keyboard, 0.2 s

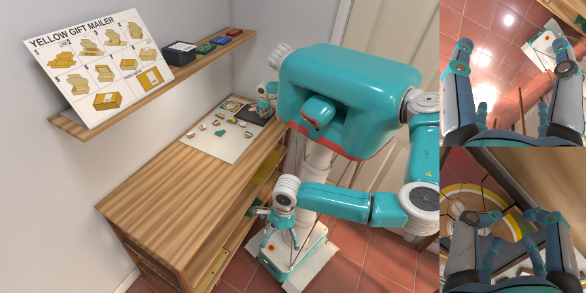R 249 923 1352, 11 98 15, -56 19 -81, 42, tips 0 -28 123, 28 0 122, 0 27 122, -29 0 122. L 158 755 421, 0 100 0, -64 0 77, 126, tips 0 73 123, 73 0 123, 0 -73 123, -73 0 123. Base. Camera 1797, -3 66 75, 100 5 0

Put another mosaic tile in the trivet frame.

R> w1 x15
